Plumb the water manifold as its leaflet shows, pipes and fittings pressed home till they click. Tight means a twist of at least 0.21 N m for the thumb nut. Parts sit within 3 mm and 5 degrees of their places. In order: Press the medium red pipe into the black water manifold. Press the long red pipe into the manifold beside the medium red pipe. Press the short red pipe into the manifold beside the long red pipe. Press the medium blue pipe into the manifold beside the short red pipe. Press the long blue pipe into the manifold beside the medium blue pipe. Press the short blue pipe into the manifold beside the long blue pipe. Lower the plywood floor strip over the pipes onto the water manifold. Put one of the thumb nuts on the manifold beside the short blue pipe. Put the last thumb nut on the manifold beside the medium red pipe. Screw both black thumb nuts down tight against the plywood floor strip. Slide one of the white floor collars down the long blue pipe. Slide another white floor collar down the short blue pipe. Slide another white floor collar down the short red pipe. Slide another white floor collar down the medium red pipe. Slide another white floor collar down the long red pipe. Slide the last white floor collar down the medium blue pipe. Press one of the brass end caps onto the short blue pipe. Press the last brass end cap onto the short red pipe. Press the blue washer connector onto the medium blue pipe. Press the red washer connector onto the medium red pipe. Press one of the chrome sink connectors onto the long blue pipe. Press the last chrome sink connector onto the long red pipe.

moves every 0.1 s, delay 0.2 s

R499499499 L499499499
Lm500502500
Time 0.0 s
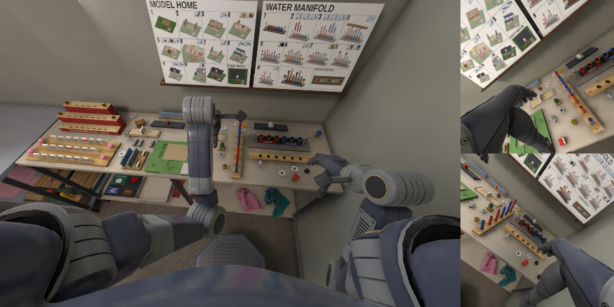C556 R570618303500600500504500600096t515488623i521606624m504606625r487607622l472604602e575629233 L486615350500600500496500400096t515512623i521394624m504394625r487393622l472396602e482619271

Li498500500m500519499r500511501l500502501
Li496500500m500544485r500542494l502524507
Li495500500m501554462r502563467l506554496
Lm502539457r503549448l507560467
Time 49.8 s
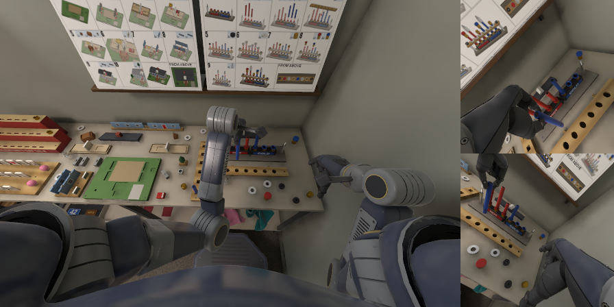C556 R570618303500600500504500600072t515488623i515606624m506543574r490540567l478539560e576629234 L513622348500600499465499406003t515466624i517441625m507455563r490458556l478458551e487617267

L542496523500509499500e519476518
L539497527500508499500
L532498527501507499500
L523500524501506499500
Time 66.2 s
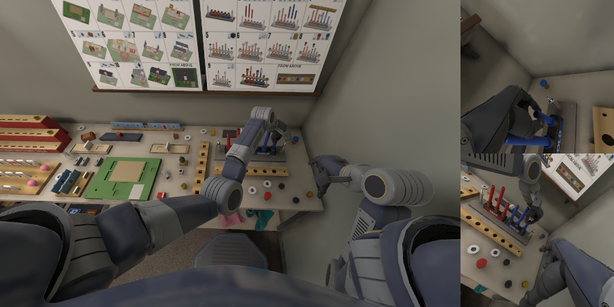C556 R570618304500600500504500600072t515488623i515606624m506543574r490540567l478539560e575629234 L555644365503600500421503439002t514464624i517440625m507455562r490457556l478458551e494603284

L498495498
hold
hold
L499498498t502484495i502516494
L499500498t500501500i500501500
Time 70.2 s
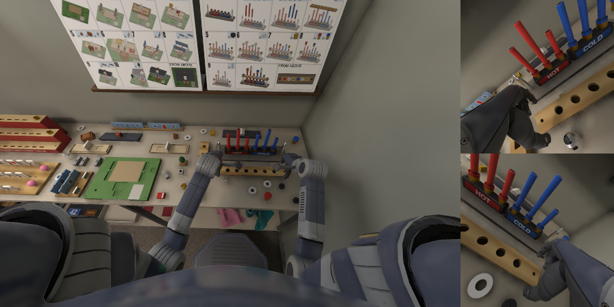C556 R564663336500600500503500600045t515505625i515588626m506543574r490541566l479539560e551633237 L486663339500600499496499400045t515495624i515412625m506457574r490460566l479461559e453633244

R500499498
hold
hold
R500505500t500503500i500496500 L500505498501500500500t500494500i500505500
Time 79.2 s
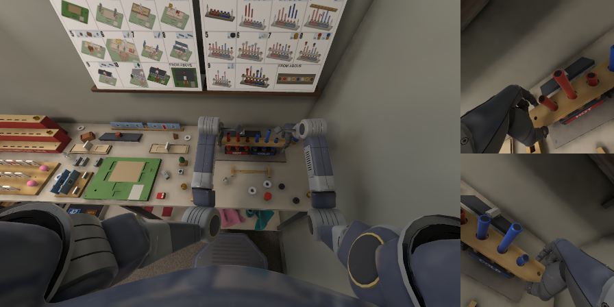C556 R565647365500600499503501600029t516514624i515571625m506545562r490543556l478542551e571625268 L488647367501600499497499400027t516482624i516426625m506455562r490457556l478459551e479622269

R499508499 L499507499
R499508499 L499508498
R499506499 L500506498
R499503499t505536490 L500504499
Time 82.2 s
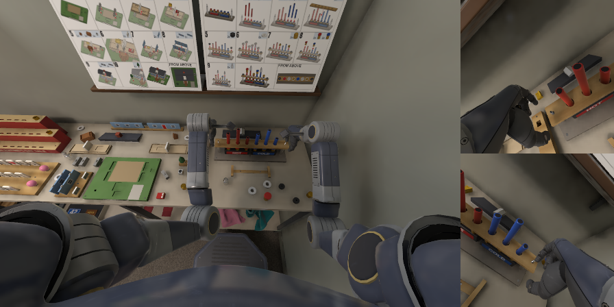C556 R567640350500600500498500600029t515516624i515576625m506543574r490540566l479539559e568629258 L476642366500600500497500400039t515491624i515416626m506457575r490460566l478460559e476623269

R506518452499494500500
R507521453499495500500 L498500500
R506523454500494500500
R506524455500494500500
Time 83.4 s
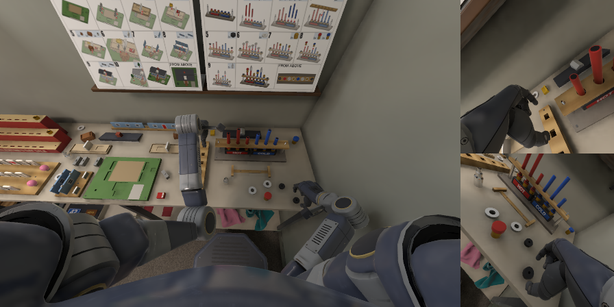C556 R574665302501600500478500598032t515515624i515579625m506544575r490540566l479539560e528627225 L471642366500600500497500400039t515491624i515416626m506457575r490460566l478460559e475623270

hold
R499506499500500501500t500506500i500495500
R499512499
R500514499t500505500i500495500
R500512499t500504500i500495500
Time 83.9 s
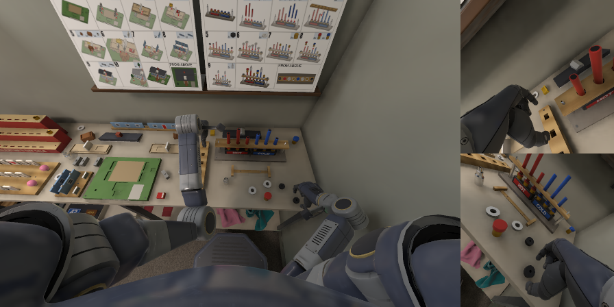C556 R574667301500600500478500597028t515517624i515576625m506544575r490540566l479539560e528627225 L471642365500600500497500400039t515491624i515416626m506457575r490460566l478460559e475623270

R500508499t500504500i500495500
R500503499t500504500i500495500
R499501499t500504500i500495500
Rt500504500i500495500
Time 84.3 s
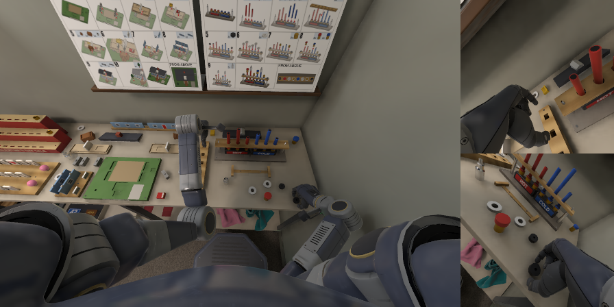C556 R574671301500600500478500597020t515523625i516571626m506544575r490540566l479539560e527627225 L471642365500600500497500400039t515491624i515416626m506457575r490460566l478460559e475623270

Rt500505500i500494500
Rt500505500i500494500
Rt500501499i500497499
Rt500507498i501490497m500500499r500500499l500500499
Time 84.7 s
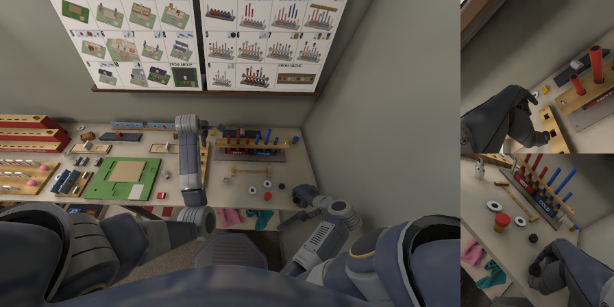C556 R574671302500600500478500598013t515527625i515567626m506544575r490540566l479539560e527627225 L471642365500600500497500400039t515491624i515416626m506457575r490460566l478460559e475623270

R500499499t501515496i502483495m500500497r500500497l501500497
R500491501499499500500t502521493i503480493
R499481506500498500500m500500497r500500497l501500497
R498473519500495500500t502521493m500500497r500500497
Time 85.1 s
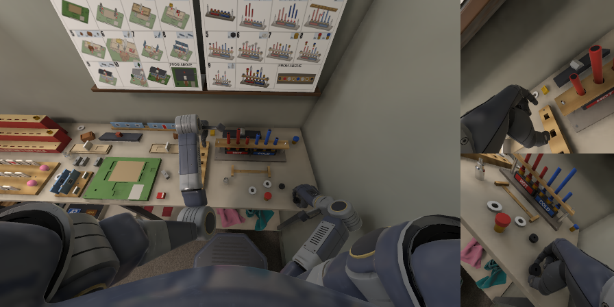C556 R574671302500600500478500597012t515528624i515564625m506544573r490540564l479539558e528627225 L471642365500600500497500400039t515491624i515416626m506457575r490460566l478460559e475623270

R497469533500492500500i503480493m500500497r500500497l500500498
R497470541500491500500t501520494m500500497r500500497l500500498
R495472544500491500500
R495474546500491500500m500500497r500500497l500501498
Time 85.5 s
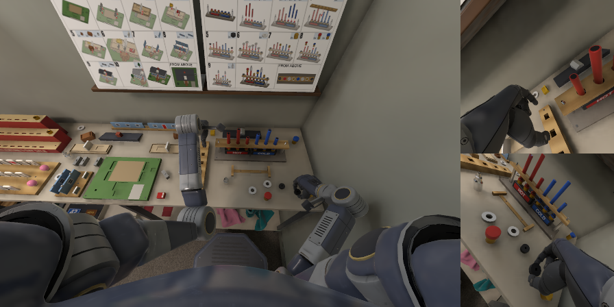C556 R573659313500600500469500595011t515529624i515565625m506544569r490540561l479539555e543632233 L471642366500600500497500400039t515491624i515416626m506457575r490460566l478460559e475623270

R495476547501490501500
R494477548501490501500m500500497r500501498l500501498
R494479548501490500500
R495481549501491500500t502520494m500501498r499501499l500501499
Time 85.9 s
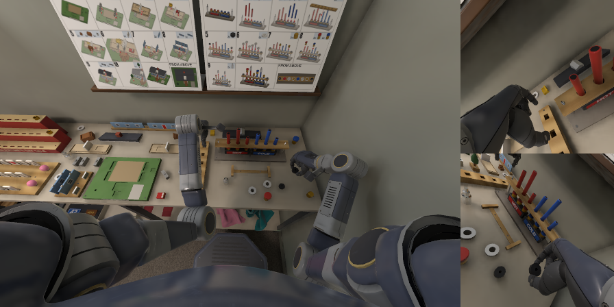C556 R571648333500600499455501589011t515528624i515564625m506544566r491540558l479540553e565631251 L471642365500600500497500400039t515491624i515416626m506457575r490460566l478460559e475623269

R494484549501491500500e530477545
R494489545501491501500
R496495538501493501500m500500499r500501499
R497501523
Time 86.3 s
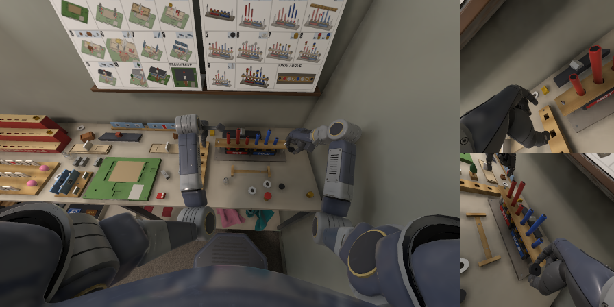C556 R569641353500600499444501583012t515528624i515564625m507545563r490541557l478541551e576625266 L471642365500600500497500400039t515491624i515416626m506457575r490460566l478460559e475623269

R499506509
R500505501
R499502499
hold
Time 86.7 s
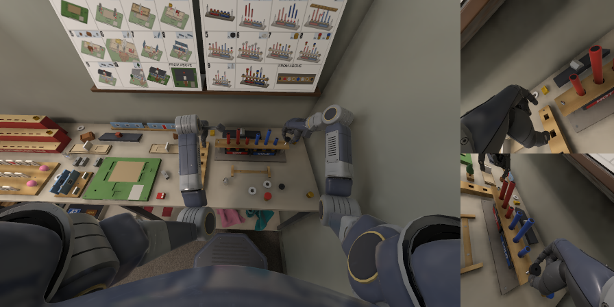C556 R568642364500600499439501579012t515528624i515564625m507545563r490542556l478542551e579619275 L471642365500600500497500400039t515491624i515416626m506457575r490460566l478460559e475623269

hold
R499501498501499500500
R499503497502499500500
R499504497
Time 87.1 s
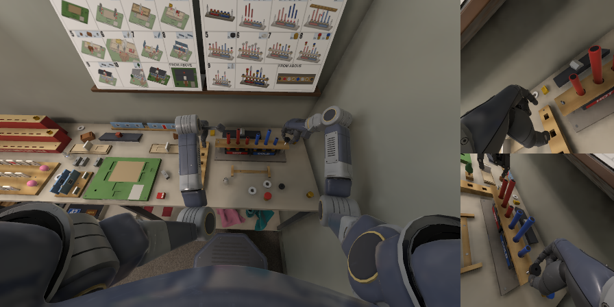C556 R567642364499600500439500579012t515528624i515564625m507545563r490542556l478542551e579620275 L471642365500600500497500400039t515491624i515416626m506457575r490460566l478460559e475623269

R499506497
R499506498
R499505499
R500503499
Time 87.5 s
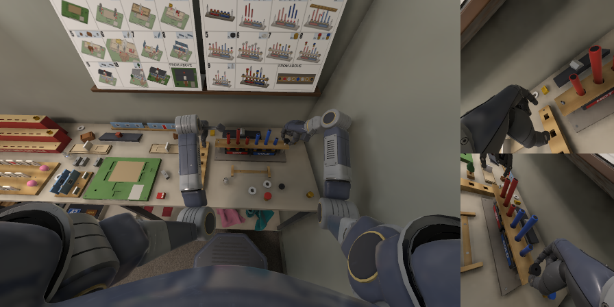C556 R567645364499600501438499579012t515528624i515564625m507545563r490542556l478542551e578621273 L471642365500600500497500400039t515491624i515416626m506457575r490460566l478460559e475623269

R500502499
hold
hold
R499501498t503524492i504477491r500501500
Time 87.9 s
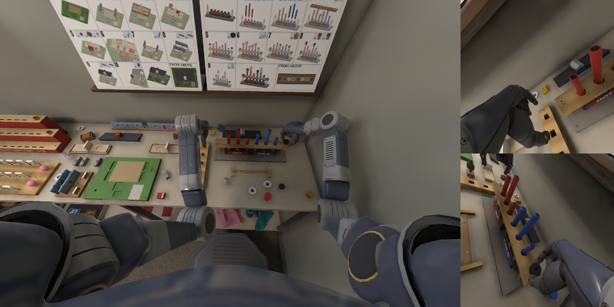C556 R567646364499600501438499579011t515529624i515565625m507545563r490542556l478542551e578621273 L471642365500600500497500400039t515491624i515416626m506457575r490460566l478460559e475623269

R499502498t504531488i506470487
R499502498i506469486
R499502498500504500500t504531487
R499501498500520500500
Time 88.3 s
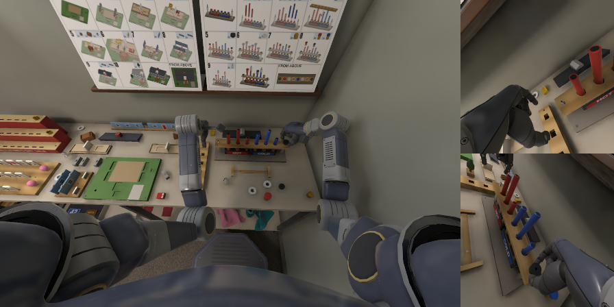C556 R567647364499600501438499579011t515529624i515565625m507545563r490543556l478542551e577621273 L471642365500600500497500400039t515491624i515416626m506457575r490460566l478460559e475623269

R499501498500536500500
R499501498500543500500
R499501498500542500500
R499500499500527499500
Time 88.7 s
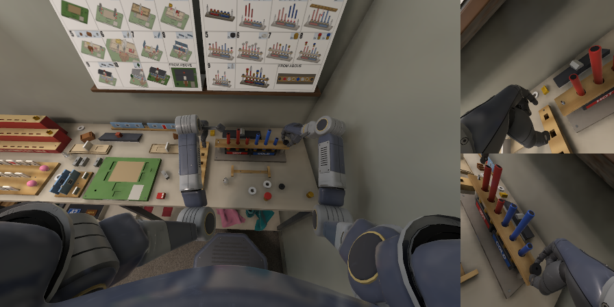C556 R567647364500600501471498596010t514530624i515565625m507545563r490543556l478542551e571626267 L471642365500600500497500400039t515491624i515416626m506457575r490460566l478460559e475623269

R499500499500510499500
R500500498
hold
Rt504523492i504475491
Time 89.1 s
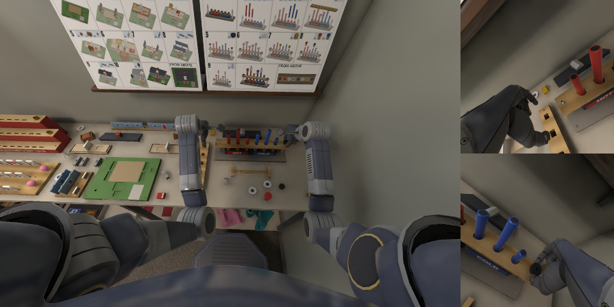C556 R567647364500600502503498600010t514530624i515565625m507545563r490543556l478542551e568627266 L471642365500600500497500400039t515491624i515416626m506457575r490460566l478460559e475623269

R500499498t501508498i501491498
Rt500499500i500501500
Rt499498500i500502500
R500499499t499497500i500502500
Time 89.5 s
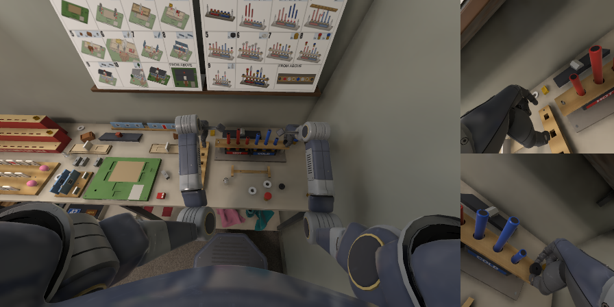C556 R567647364501600502503498600011t514530624i515567626m507545563r490543556l478542551e568627265 L471642365500600500497500400039t515491624i515416626m506457575r490460566l478460559e475623269

Rt500496500i500503500
Rt501489500i501509499m500499505r500499502l500499501
R499498499i500507499m500498507r500498506l501498505
Ri500504500m500498508r500499505
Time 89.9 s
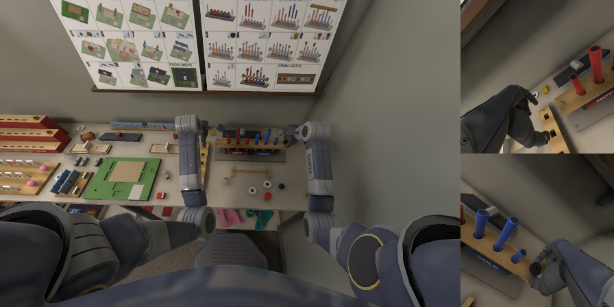C556 R567647364501600502503498600018t514526624i515571626m507545563r490543556l478542551e568627266 L471642365500600500497500400039t515491624i515416626m506457575r490460566l478460559e475623269

R499497499t500496500i500502500m500500506l500499503 L498499498
R499489499t500496500i500502500m500501504r500500502l500500502 L492499491
R499481496i500502500r500500502 L484500483
R497479484500498500500m500500501r500500502l500500502 L475501473
